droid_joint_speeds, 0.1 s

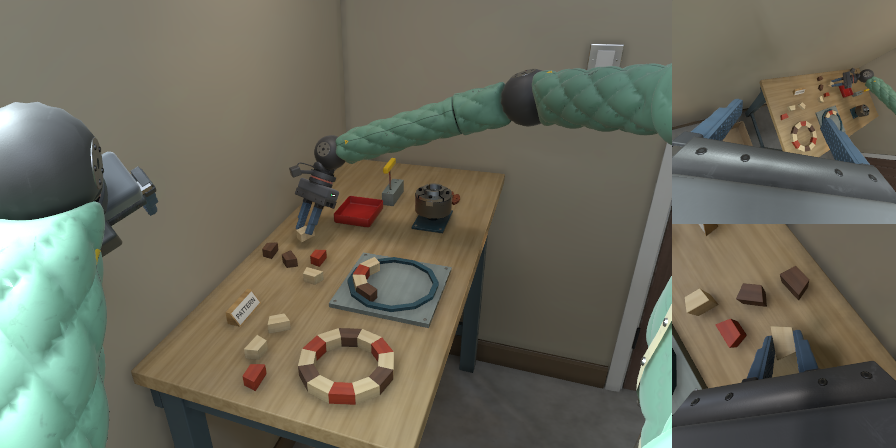R joints 73 48 -93 59 -59 59 -78, 954 -453 871, 14 51 -85, 97 -26 0, 27. L joints 38 43 -11 128 -113 90 32, 712 255 1270, 57 -49 -66, -39 -87 31, 110. Torso joints 789. Base. Camera 227 548 1539, 47 -75 -47, -86 -51 -5

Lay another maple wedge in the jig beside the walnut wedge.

[0.17, 0.47, -0.26, 1.09, -0.50, -0.70, 1.37, 1.00, 0.00, 0.00, 0.00, -0.01, 0.00, 0.00, 0.00, 0.00, -0.001, 0.000, 0.000, 0.00]
